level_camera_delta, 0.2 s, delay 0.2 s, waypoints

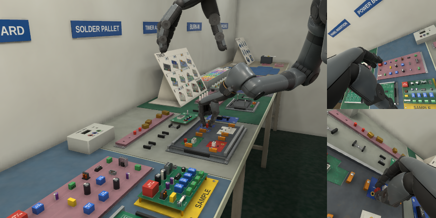R 166 356 970, -3 100 0, -80 -3 60, 0, tips 16 35 124, 24 56 125, 6 45 64, -13 41 57. L 60 38 566, 0 100 0, 100 0 -3, 96, tips 17 13 122, 29 -106 123, 6 -107 125, -18 -107 121. Base. Camera 401, 0 30 96, 100 1 0

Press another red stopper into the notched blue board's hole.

R502510498500500500501t503509498i499492497m500499501r500500500 L499501500 B500500500
